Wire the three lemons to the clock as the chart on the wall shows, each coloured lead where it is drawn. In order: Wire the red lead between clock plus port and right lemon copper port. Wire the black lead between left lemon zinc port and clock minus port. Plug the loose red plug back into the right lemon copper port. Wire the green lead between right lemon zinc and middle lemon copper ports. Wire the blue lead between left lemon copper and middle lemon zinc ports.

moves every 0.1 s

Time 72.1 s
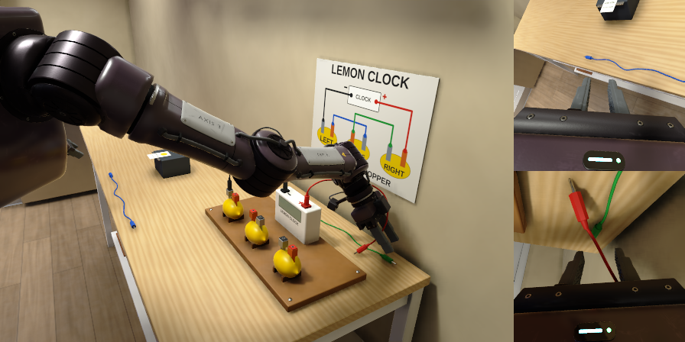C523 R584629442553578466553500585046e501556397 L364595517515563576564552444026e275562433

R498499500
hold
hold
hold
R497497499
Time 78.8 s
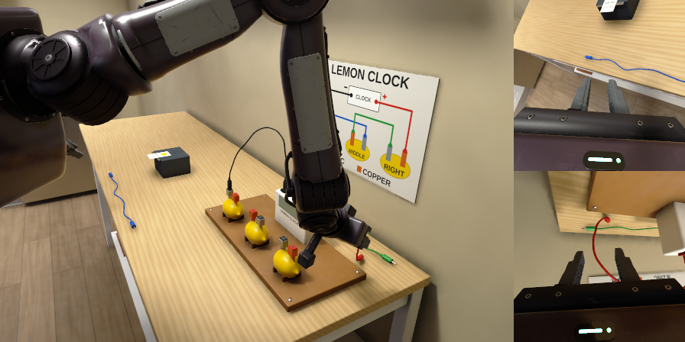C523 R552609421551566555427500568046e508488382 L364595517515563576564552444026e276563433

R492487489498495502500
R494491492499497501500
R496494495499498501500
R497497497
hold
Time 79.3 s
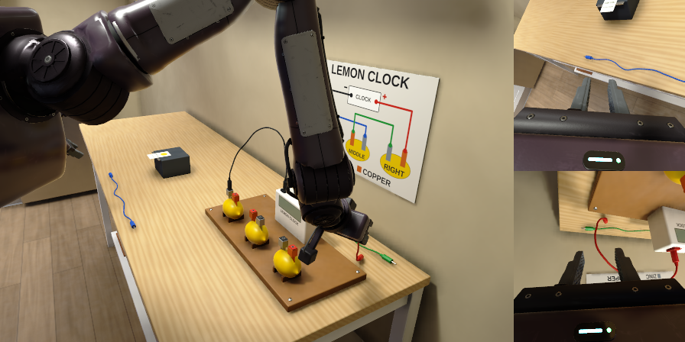C523 R550605417546568556423500564046e506483385 L364595517515563576564552444026e276563433

hold
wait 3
R500499499
hold
hold
hold
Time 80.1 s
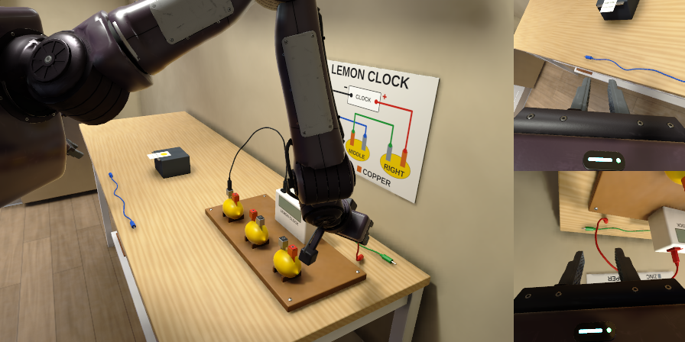C523 R550605417546568556423500564046e506483384 L364595517515563576564552444026e276563433

Re501501494
Re501500482
Re501500475
Re500501473
Re499501474
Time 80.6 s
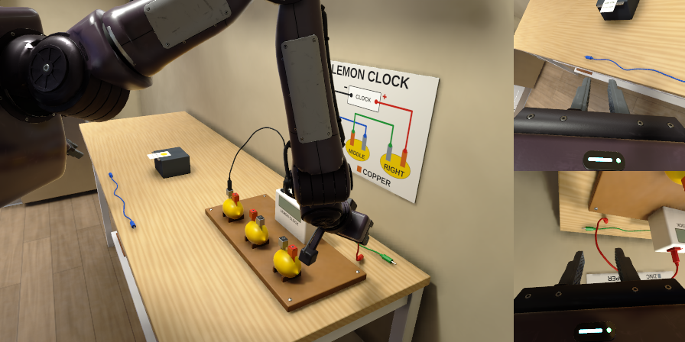C523 R550605417546568556423500564046e506483375 L364595517515563576564552444026e276563433

Re499503475
Re499504476
Re499505477
Re498505478
Re497506477
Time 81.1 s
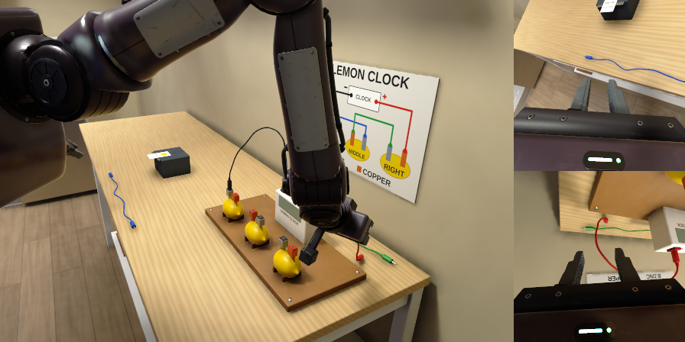C523 R550605417546568556423500564046e505484362 L364595517515563576564552444026e276563433

Re497507478
Re497507480
Re498508484
Re497508483
R499499500e497510483
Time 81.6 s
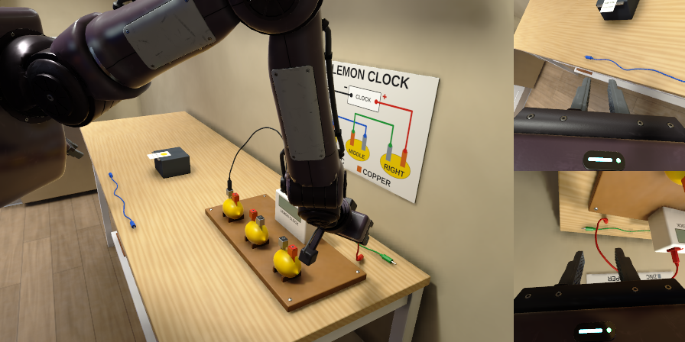C523 R550605417546568556423500564046e503488351 L364595517515563576564552444026e276563433

Re496509482
Re496509484
R500498499500499500490e496508486
R505494499498497501500e495501489
R511488499496495503500e495494496
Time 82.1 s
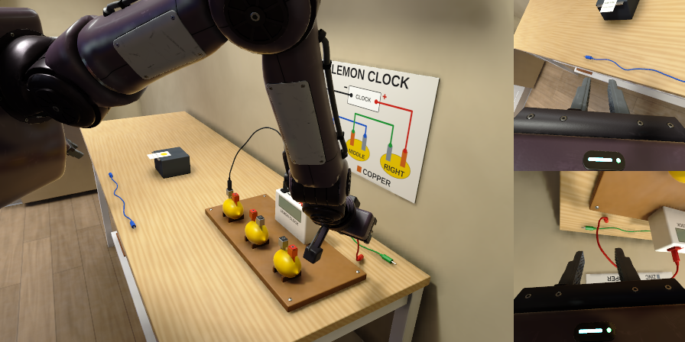C523 R551604417545569556422500562046e500491342 L364595517515563576564552444026e276563433

R519485501493493505500
R525485503490490506500
R527492509489489507500
R527502515488489506500
R524510520489490505500
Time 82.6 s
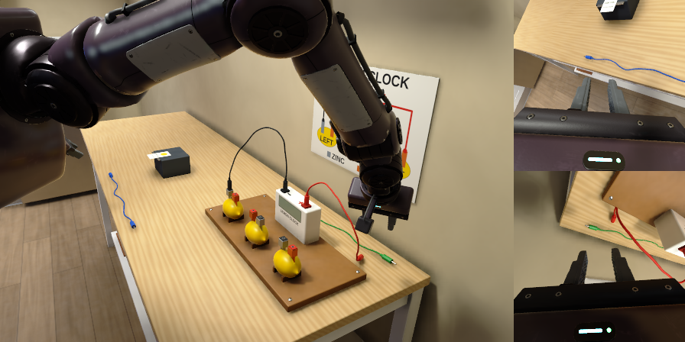C523 R566601422525584548411500545036e503493347 L364595517515563576564552444026e276563433

R520515523489491505500
R515519525490491504500
R511521524491492502500
R506522521493494502500
R500523519494496502500
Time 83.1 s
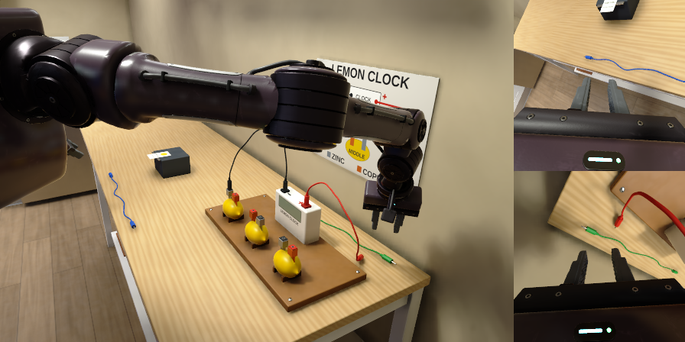C523 R574613435512592537405500532036e512523360 L364595517515563576564552444026e276563433

R494522519495496501500
R492519520497497500500
R493518518498499500500
R493518517499499500500
R494515514499499500500
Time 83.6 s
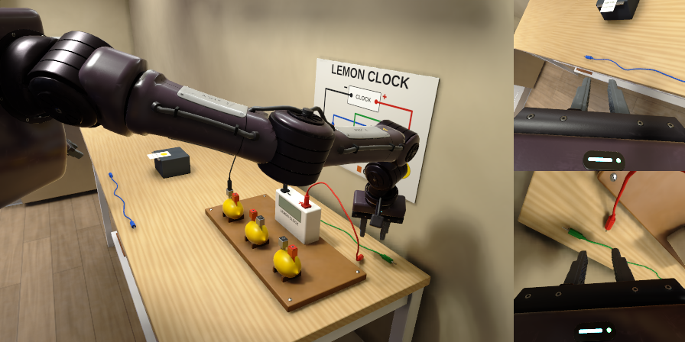C523 R571624446509594533404499527036e511540374 L364595517515563576564552444026e276563432

R496512510
R497508507499500500500
R497505504
R497501502
hold
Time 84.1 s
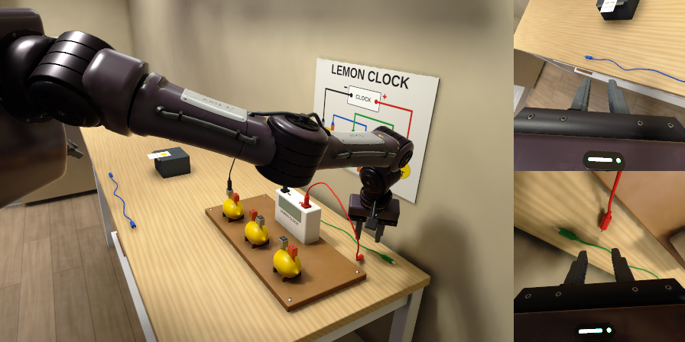C523 R570628449508594532404499527036e510543379 L364595517515563576564552444026e276563433

hold
hold
hold
R494507493500502499500
R490514488500504499500
R489516486500504500500
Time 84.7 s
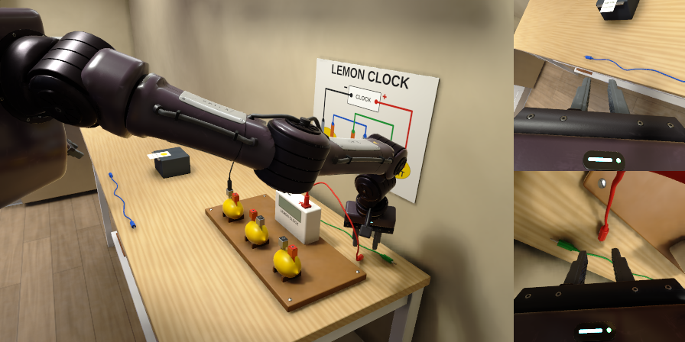C523 R567632446510594531405500531036e510543375 L364595517515563576564552444026e276563433

R489515488500503500500
R491513492500502500500
R493510495
R496506498
R498502499
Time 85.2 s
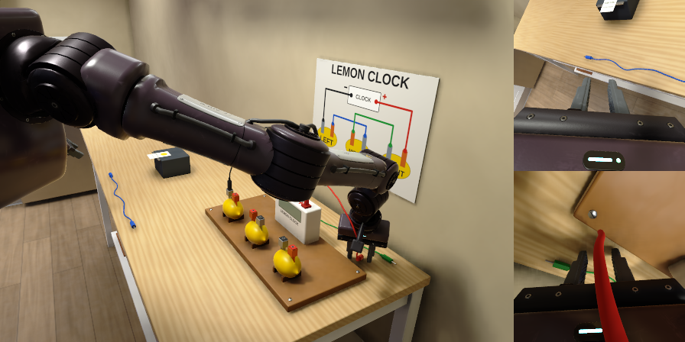C523 R564639443511595531406500533036e509545371 L364595517515563576564552444026e276563433

hold
R499499499500500499464
R499498499
hold
hold
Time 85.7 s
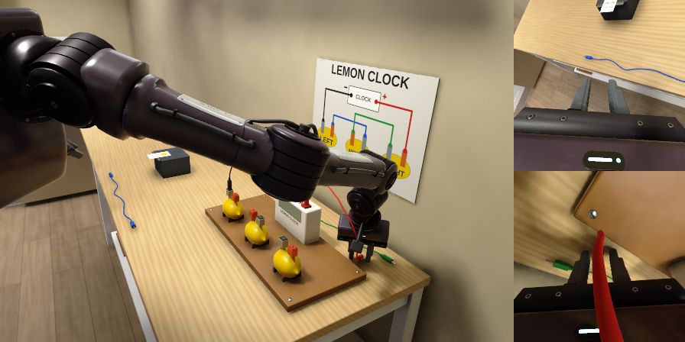C523 R564639443512594531406501533029e509544371 L364595517515563576564552444026e276563433

hold
hold
hold
hold
R500487499501503501500
R504477497502508502500
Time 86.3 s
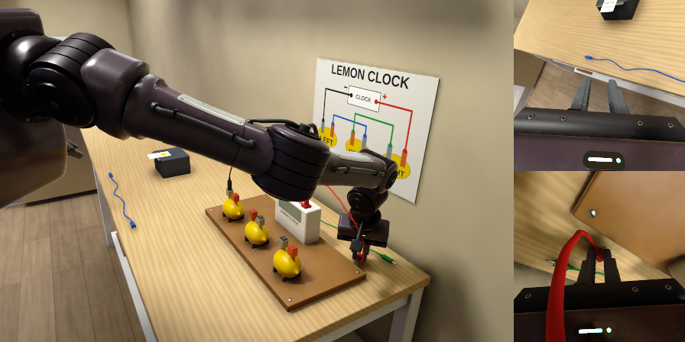C523 R565637443511594531406500535012e510543370 L364595517515563576564552444026e276563433

R515481493505517504500
R525491490509526507500
R531498488511532509500
R531501487512536510500
R526500488513537511500
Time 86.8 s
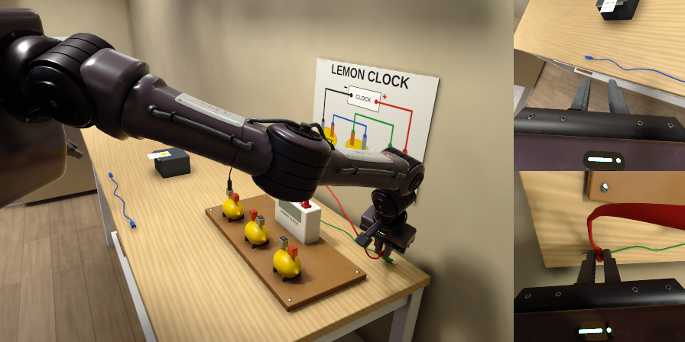C523 R577632439515591538431482570012e509544369 L364595517515563576564552444026e276563433

R522498489514536512500
R515495490514535513500
R509492491515535513500
R501488493516534514500
R494485493516534515500
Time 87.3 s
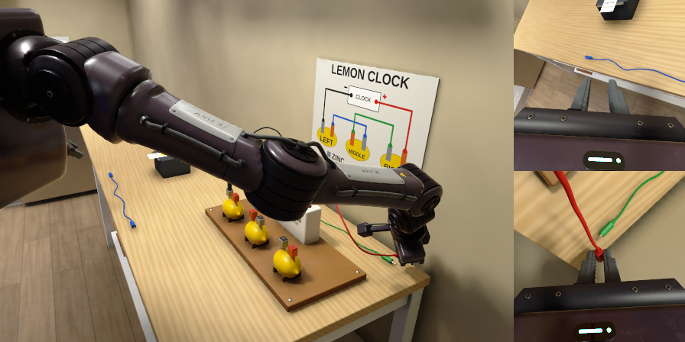C523 R586630433524584549497450587012e507548363 L364595517515563576564552444026e276563433

R488482494517533516500e484513467
R482480495517531516500e478520468
R475477495518531517500
R469474495518531517500
R462472494519531518500
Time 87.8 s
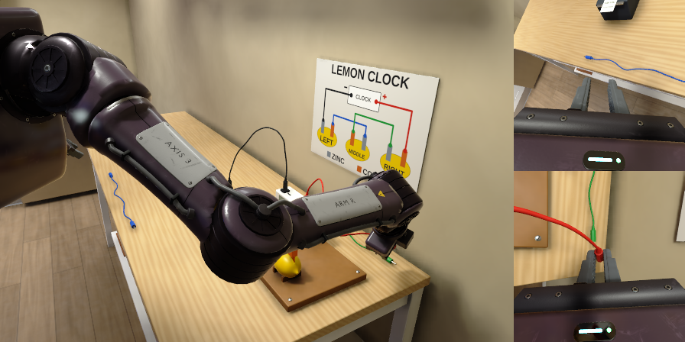C523 R575619430534574558564436543012e492559344 L364595517515563576564552444026e276563433

R455472494520530519500
R448472493520529519500
R443473493521529520500
R439476493521527520500
R437480493520525519500
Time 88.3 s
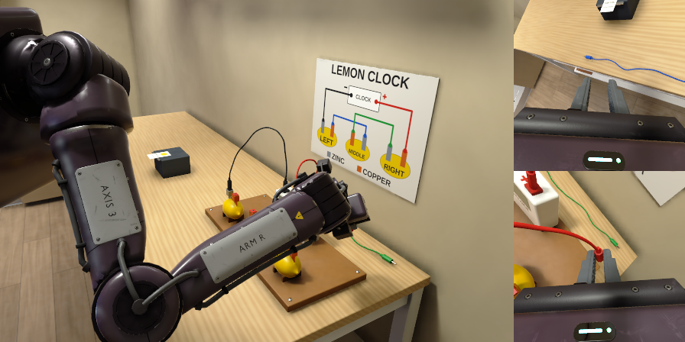C523 R547604426544564563589462476012e460576335 L364595517515563576564552444026e276563433

R442487492518522517500
R449494492516519515500
R459502494513515512500
R470508496510511509500
R482511497507507506500
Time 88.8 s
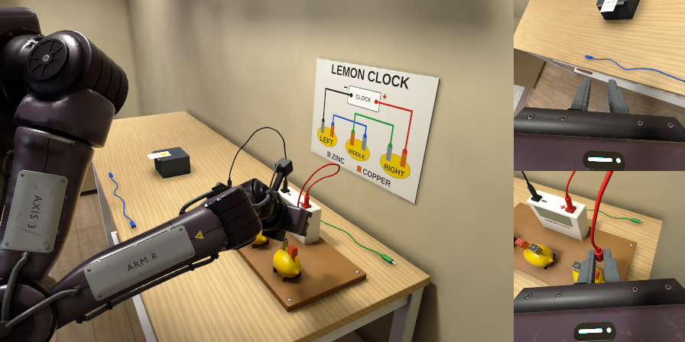C523 R523601422550559563581493442012e425580337 L364595517515563576564552444026e276563433

R491511498504504503500
R497507499
hold
hold
R500500499
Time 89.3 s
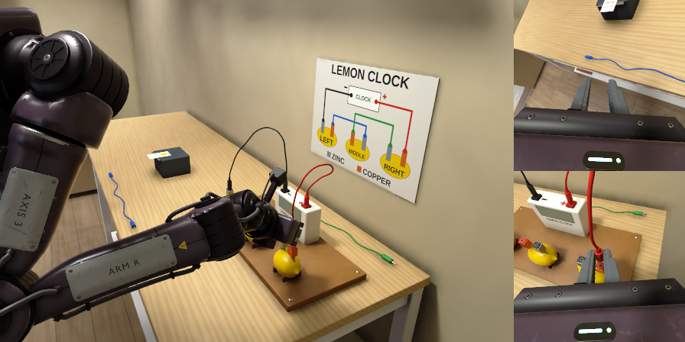C523 R520605421551558563578499437012e420579339 L364595517515563576564552444026e276563433

hold
R500500499501500500500
R501500499
hold
hold
hold
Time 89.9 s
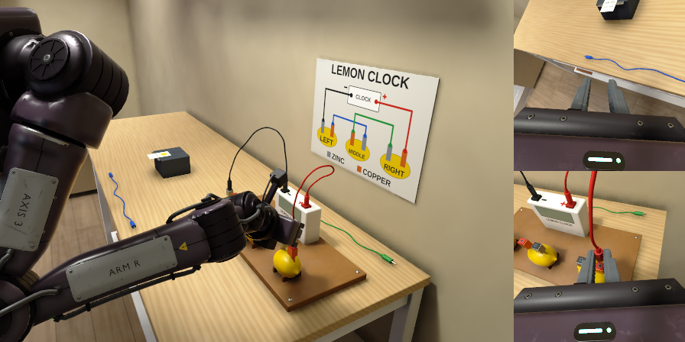C523 R520605421551557564578500437012e420579339 L364595517515563576564552444026e276563433

R499503499500500501500
R498507499
R499508499501500501500
R499507499
R500506499
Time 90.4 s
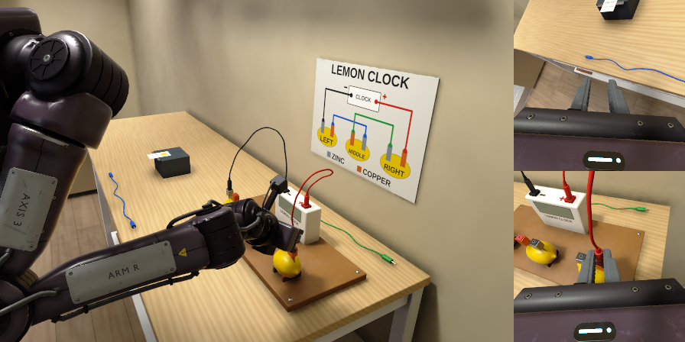C523 R519609421550557564578501438012e419579340 L364595517515563576564552444026e276563433

R500506499
R500506499
R501506499499500501500
hold
hold
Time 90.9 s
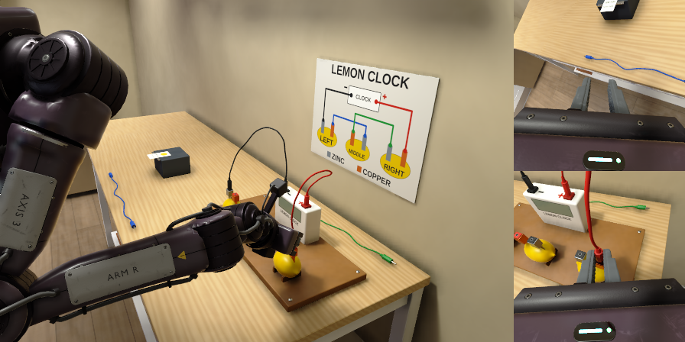C523 R519610421550558564578501438012e419579340 L364595517515563576564552444026e276563433

hold
R500504499
R500508499
R500512499
R500514499
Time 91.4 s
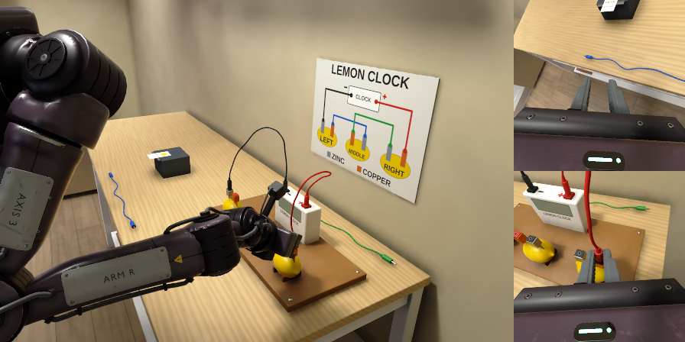C523 R519611421551556565578501437012e417579341 L363595517516563576564552444026e276563433

R501515499
R500513499e503499496
R501514499
hold
hold
R501508499
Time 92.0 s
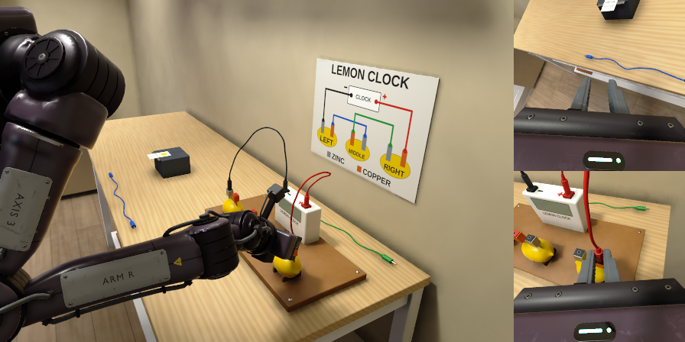C523 R519612421552555565578501437011e418579340 L363595517516563576564552444026e276563433

R500503499498500503514
R500502499
hold
hold
hold
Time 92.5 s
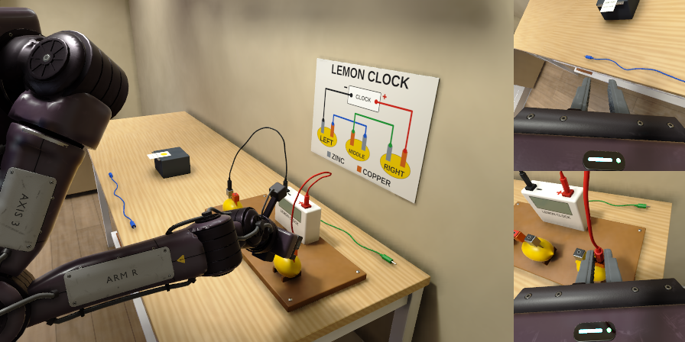C523 R519612421551557564578501437021e418579339 L364595517515563576564552444026e276563433

hold
hold
hold
hold
R494494491
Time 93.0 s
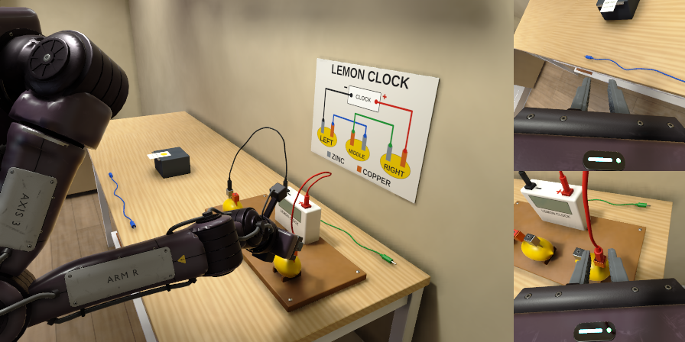C523 R519612421550558564578502438025e418579339 L364595517515563576564552444026e276563433

R489489481498499499500
R496487473491496494500
R511488469483493488500
R533492476475490485500
R553496486470489485520
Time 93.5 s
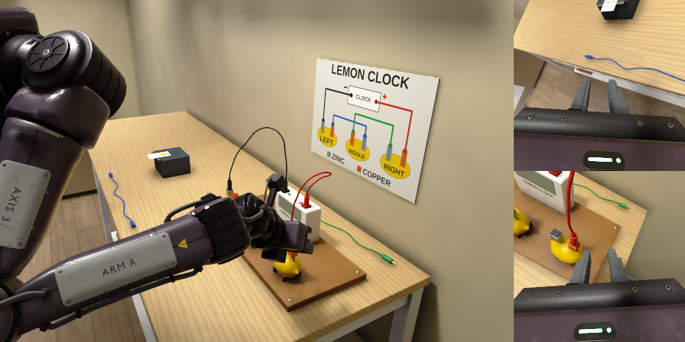C523 R526606408555566551582469452025e423573329 L363595517516563576564552444026e276563433

R563498496468488487500
R564499504467488490500
R560499511468488493500
R556498516470488496500
R553499523470487498500
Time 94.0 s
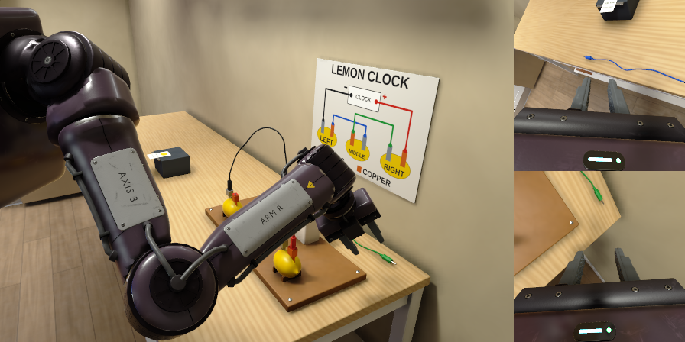C523 R560607413555581520582443501045e474568334 L364595517515563576564552444026e276563433

R550501527469485499500
R539502525474485501500
R527503520480487502500
R519504518483488502500
R518505518484488502500e515494544
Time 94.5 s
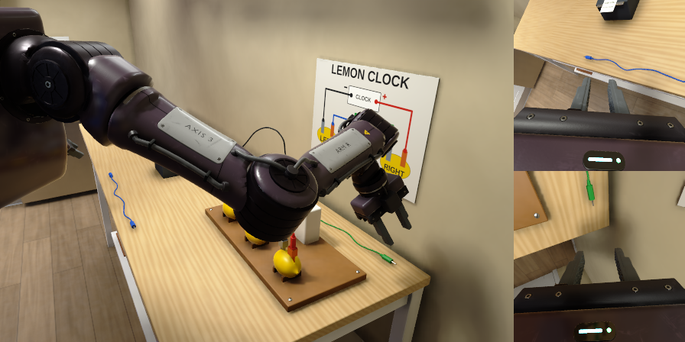C523 R578609424551586498578454542045e504552359 L364595517515563576564552444026e276563433

R516510522483486502500e505507548
R512515527481483503500e499512551
R508519529479481503500e497508549
R503523528479480503500e497501545
R498526523481481503500
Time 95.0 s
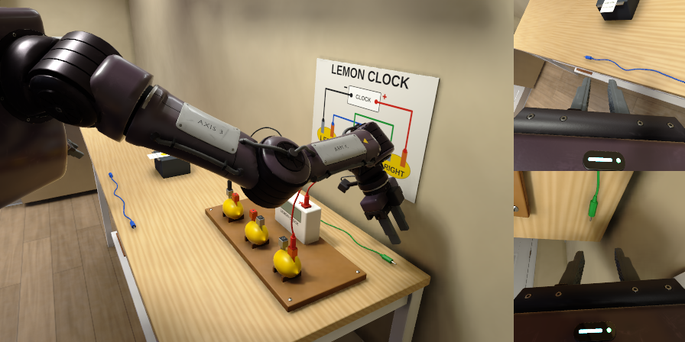C523 R585620438549585480559486580045e505554385 L364595517515563576564552444026e276563433

R495525517485485502500
R494522511489489502500
R494517506494493501500
R496510503498497500500
R497504501
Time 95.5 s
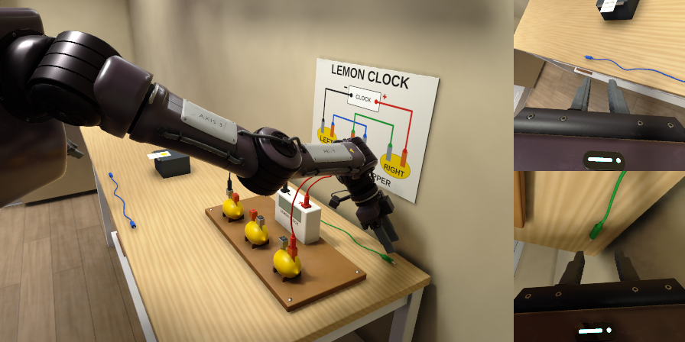C523 R584630442549583474547500588045e503554395 L364595517515563576564552444026e276563433

hold
hold
hold
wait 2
R497498499
hold
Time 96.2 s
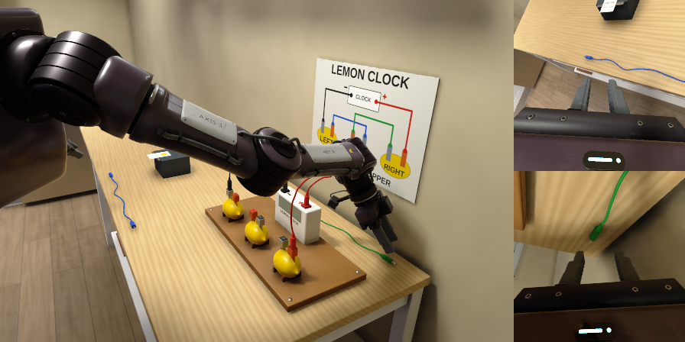C523 R584630443550583474547500588045e503554395 L364595517515563576564552444026e276563433

R498498499
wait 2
R497507499
R497515499
R497516499499500500500
R498513499
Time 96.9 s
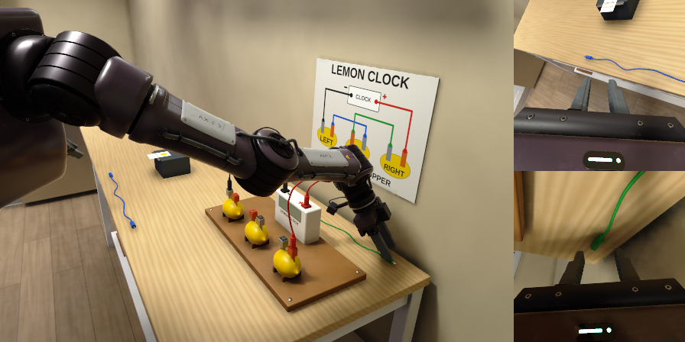C523 R583635442549583473547501588045e501555397 L364595517515563576564552444026e276563433

R498510499
R499507499501500500460
R498504499501500500460
R498502499500500500460
hold
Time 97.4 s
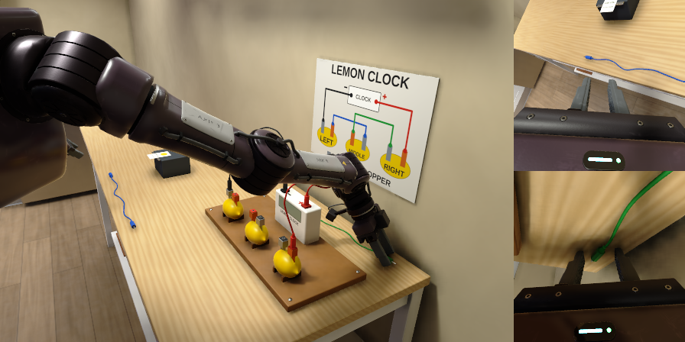C523 R583639442549583474547500588045e500556400 L364595517515563576564552444026e276563433

R498500499500500500460
R498500498500500500471
hold
hold
hold
hold
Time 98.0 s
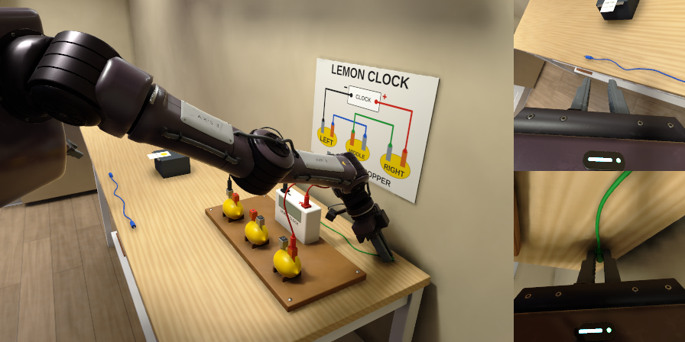C523 R583639443549583474547500588012e500556400 L364595517515563576564552444026e276563433

R498488499500499500500
R497475502499497499500
R492464513499493498500
R485459525498489496500
R480456536497485494500
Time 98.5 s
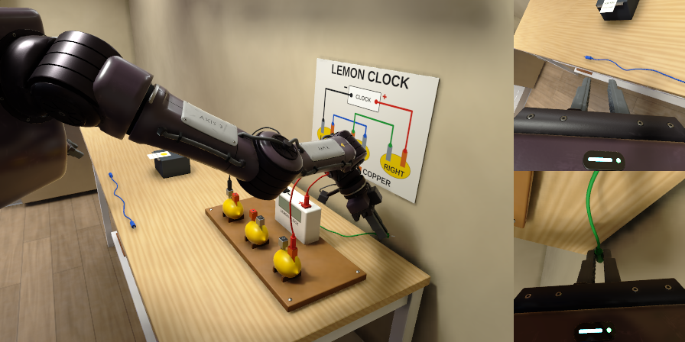C523 R579623451556580479534500594012e503555393 L364595517515563576564552444026e276563433

R477456543497482494500
R476457546497481493500
R476458547497481492500
R475458547498480491500
R475457547499478491500
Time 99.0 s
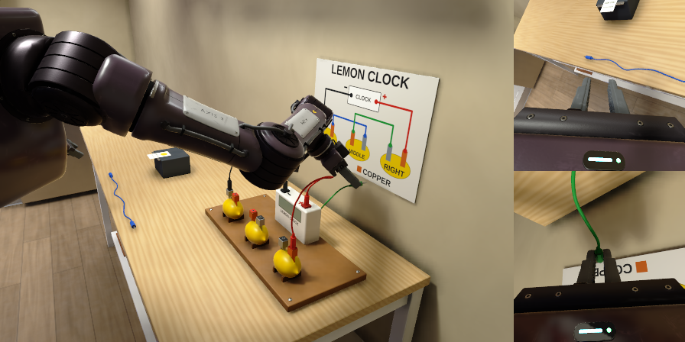C523 R566600477572569500497503600012e504552396 L364595517515563576564552444026e276563433

R475457547499478490500
R474457548500477490500
R473456547501476490500
R473455545501475489500
R471454544502474489500
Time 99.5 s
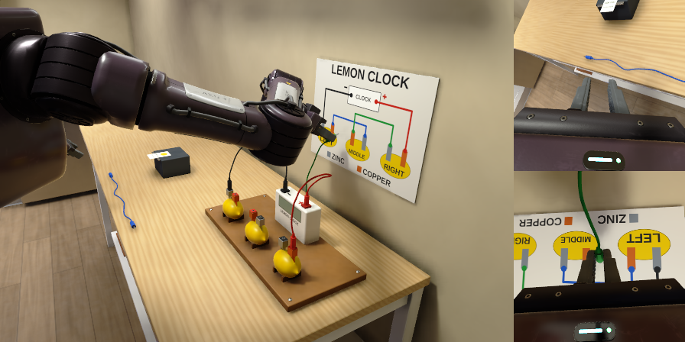C523 R552576504577554534455509589012e507542398 L364595517515563576564552444026e276563433

R470452542504474489500
R467450539505473490500
R464449535505472490500
R461448529506472491500
R457448523507472493500
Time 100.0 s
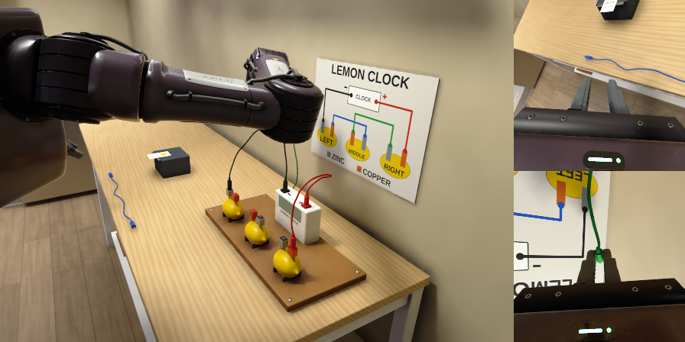C523 R533549524557536574418514556011e511532395 L364595517515563576564552444026e276563433

R452449515507473495500
R449452507506474496500
R446455499504477499500
R443459493503479501500
R442464488501482502500
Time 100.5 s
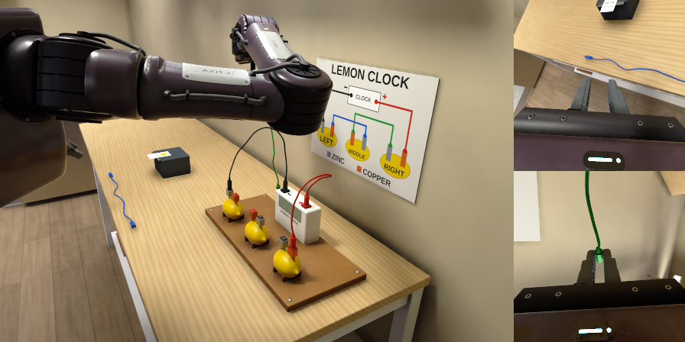C523 R503525526520527594402515517011e513526390 L364595517515563576564552444026e276563433

R441467485499484503500
R440470483498486504500
R439473481496488505500
R439474481495490505500
R441475482494492505500
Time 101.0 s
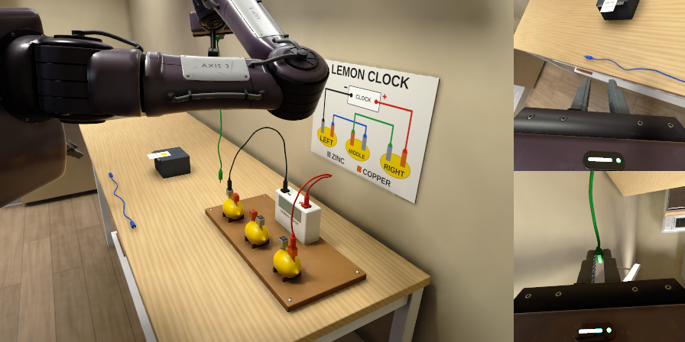C523 R470510517495533594401507493011e512521395 L364595517515563576564552444026e276563433

R447477483494494504500
R455478486495495504500
R465479489496496503500
R475481492497496502500e491482518
R485484495498497501500e494485510
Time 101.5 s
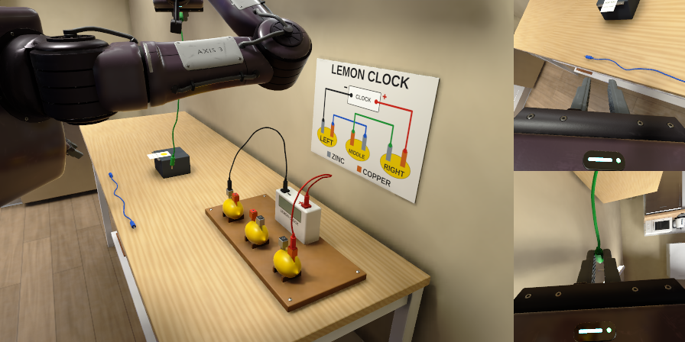C523 R450499511485540590401500484011e507512409 L364595517515563576564552444026e276562433

R493488496e497489504
R498493497e499495501
Re500499500
hold
hold
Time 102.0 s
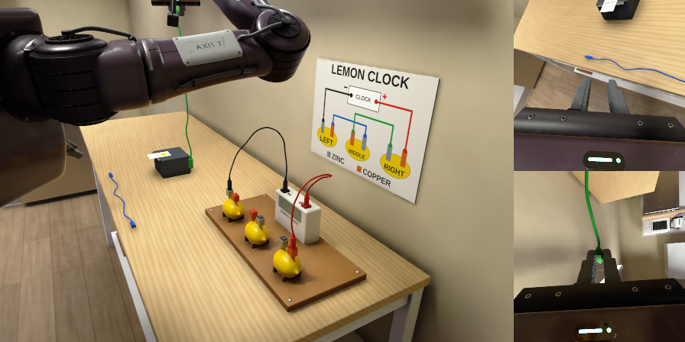C523 R449497511485540590401500483011e507509410 L364595517515563576564552444026e276563433

hold
hold
R501499499
R502500498
R501500498
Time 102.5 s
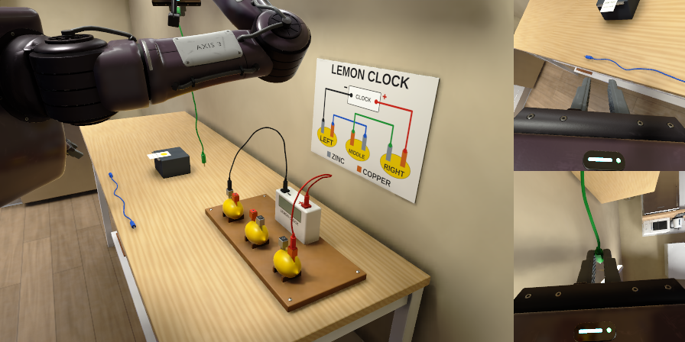C523 R449497511485540590401500483011e507509410 L364595517515563576564552444026e276563433

hold
hold
hold
hold
B500500495
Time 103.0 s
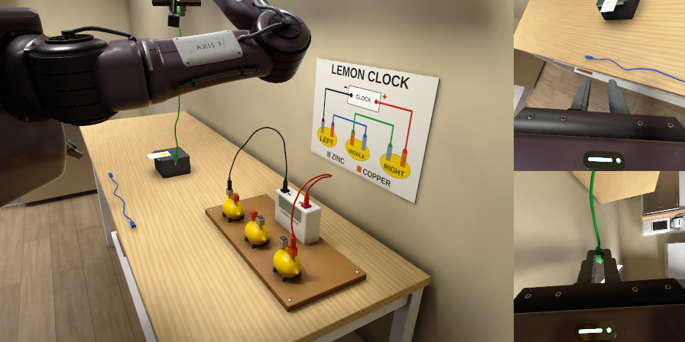C523 R450497511485540590401500484011e507509410 L364595517516563576564552443026e276562433

B499500484
B498500470
B498500457
B498500446
B497501437
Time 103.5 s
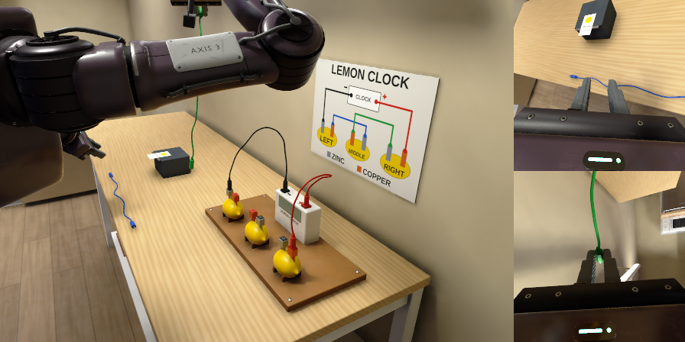C523 R468497498499540591400500499011e510509392 L385595517527563572555552434026e283562445

B496501431
B496500429
B497500430
B497501432
B497501438
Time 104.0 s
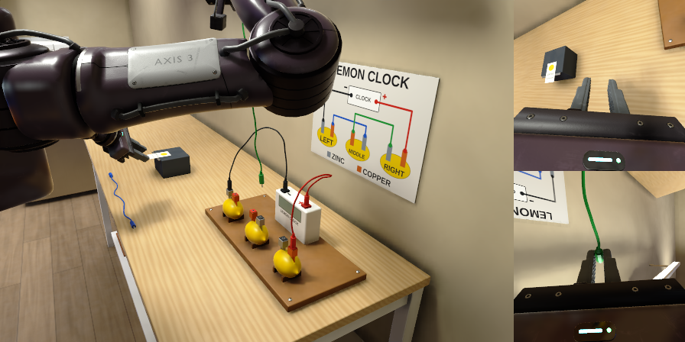C523 R496497468523540589403500525011e507509356 L420595509545563563535552422026e303562467

B497500447
B498500459
B499500471
B499500485
hold
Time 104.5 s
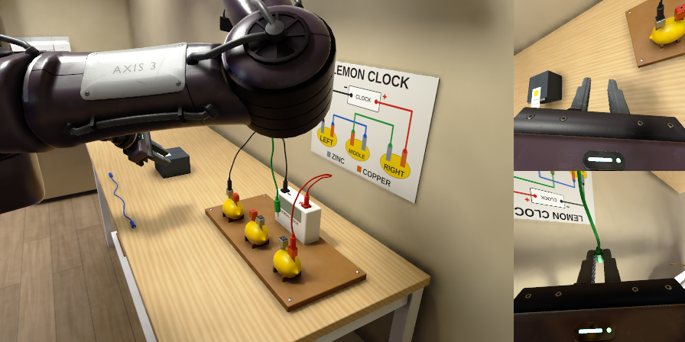C523 R506497453533540585407500536011e503509337 L435595503552563557526552419026e316563476

hold
hold
hold
hold
hold
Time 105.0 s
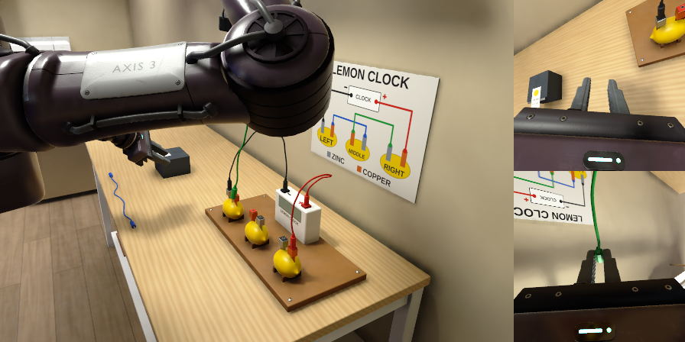C523 R505497454533540585407500536011e503509338 L435595503552563557526552419026e316563476

hold
hold
hold
hold
hold
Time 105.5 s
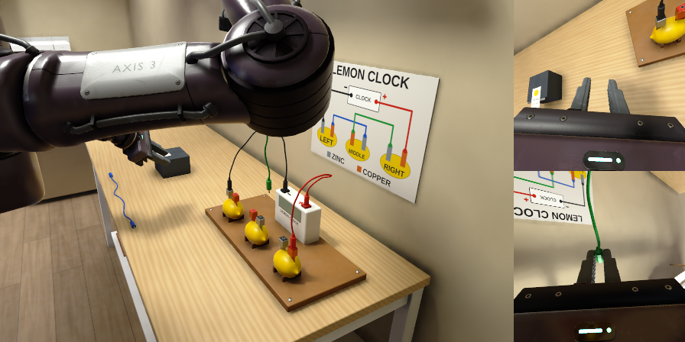C523 R505497454533540585407500536011e503509337 L435595503552563557526552419026e316562476

hold
hold
hold
hold
hold
